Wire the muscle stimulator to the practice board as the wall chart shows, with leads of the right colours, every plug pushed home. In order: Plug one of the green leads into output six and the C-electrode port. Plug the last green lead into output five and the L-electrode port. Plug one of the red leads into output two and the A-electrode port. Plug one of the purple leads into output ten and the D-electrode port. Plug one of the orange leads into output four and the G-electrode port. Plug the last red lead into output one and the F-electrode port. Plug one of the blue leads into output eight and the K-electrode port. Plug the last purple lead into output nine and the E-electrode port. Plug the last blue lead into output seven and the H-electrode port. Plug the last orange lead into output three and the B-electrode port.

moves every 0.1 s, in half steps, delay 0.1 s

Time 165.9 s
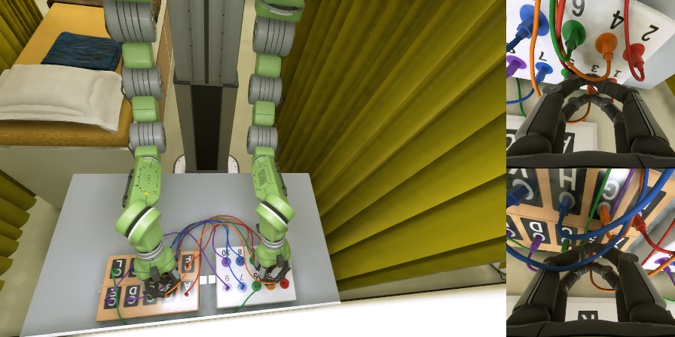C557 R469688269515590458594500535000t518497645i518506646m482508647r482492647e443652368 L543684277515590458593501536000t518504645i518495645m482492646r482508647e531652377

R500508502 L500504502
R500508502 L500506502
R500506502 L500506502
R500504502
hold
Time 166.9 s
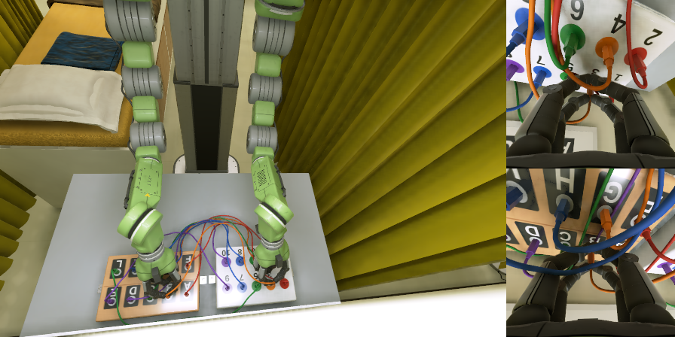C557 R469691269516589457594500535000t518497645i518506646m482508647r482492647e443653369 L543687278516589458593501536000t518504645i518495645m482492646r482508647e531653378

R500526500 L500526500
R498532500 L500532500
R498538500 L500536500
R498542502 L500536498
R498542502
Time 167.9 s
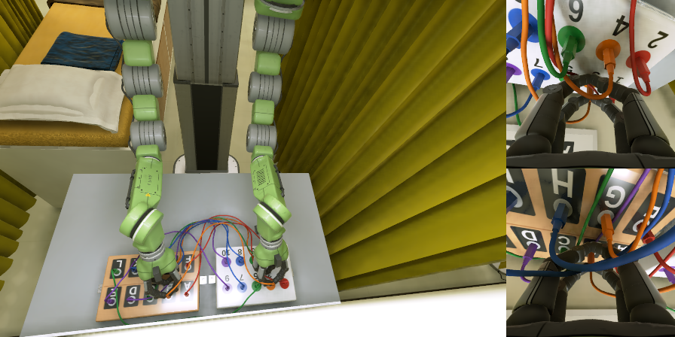C557 R469694269516588455593501536000t518497645i518506646m482508647r482492647e443654369 L543688277516588456593501536000t518504645i518495645m482492646r482508646e531654378

R499498504t500491502i500507501m500504500r500495500 L499500504t500508502i500492501m500496500r500505500
R497494505t500492501i500508501m500505500r500494500 L499494506m500495501
R496488509t500493502i500509502m500505501r500494501 L498488512m500495501r500506501
R494476517t500495501i500507501r500495501 L494474517
R491464523i500502500m500501500 L491462523m500499500r500504501
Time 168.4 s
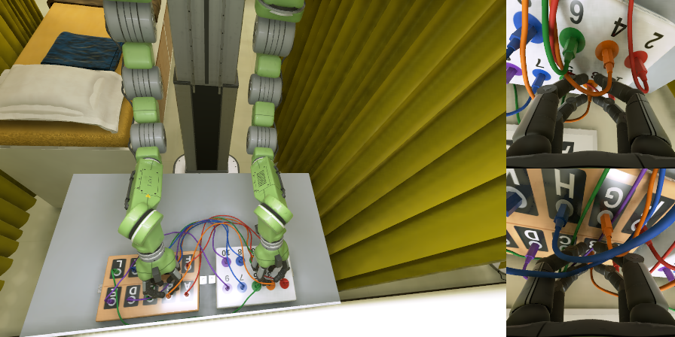C557 R469692270515589458594501535010t518487647i518513647m482513646r482488646e443654369 L543687278515590458593501536007t518512647i518488646m482487647r482512646e531654378

R490446529t500499500i500499500 L490446527r500501501
R487434534t500498500i500501500m500503500r500497500 L489436532500502500500t500503500i500497500m500498500r500502500
R481422549500502498500t500493499i500508500m500508500r500492500 L486422548500506500500t500509500i500491501m500492500r500507500
R471420568498506498500t500488499i500515499m500514500r500487499 L483418568498510500500t500514500i500486501m500487500r500512500
R460442592496512499500t500484500i500520499m500517500r500484500 L482440592497520497500t500518500i500483500m500483500r500516500
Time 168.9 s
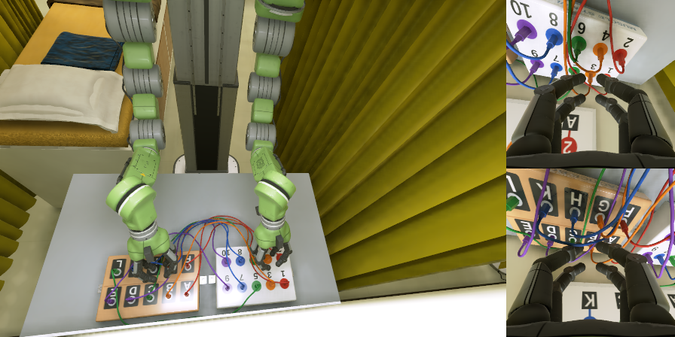C557 R465678278516589457594500535017t518483647i518516647m482516646r482483647e442654373 L540673286514589457594501534015t518515647i518485646m482485647r482516647e530653381

R452470608496516499500t500483500i500519500m500519500r500482500 L484468613497528497500t500518500i500482500m500482500r500518500
R449486616496518499500t500482500i500518500m500519500r500481500 L484484623497530497500t500517500i500481500m500481500r500519500
R450490610498516500500t500482500i500517500m500519500r500481500 L485490617497530497500t500517500i500481500m500481500r500519500
R458494591500514500500t500482500i500518500m500519500r500481500 L488494596498524500500t500517500i500481500m500481500r500519500
R469496567500510500500t500482500i500518500m500519500r500481500 L489496569500516500500t500518499i500481499m500481499r500519499
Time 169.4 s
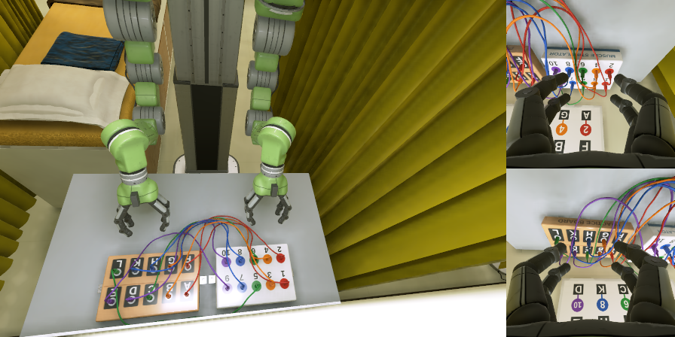C557 R453668305511587451598500522070t518457647i518543647m482542647r482458647e436663394 L536663315506587451599500512068t518542647i518459647m482459647r482541647e531661403

R481500539t500483500i500518500m500519500r500481500 L493498541500510500500t500518499i500481499m500481499r500519499
R490500520t500486500i500514500m500514500r500486500 L497500522t500515499i500485499m500485499r500515499
R494500509 L500500510t500509500
Rt500497500 Li500496500m500496500r500504500
hold
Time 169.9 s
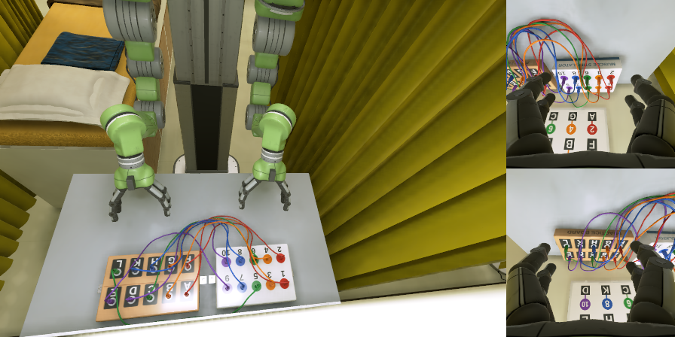C557 R448668315509587451598500517120t518432647i518568647m482567647r482433647e434665403 L534663325501586450600500503119t518568646i518433646m482433646r482567646e531663412

hold
hold
hold
hold
hold
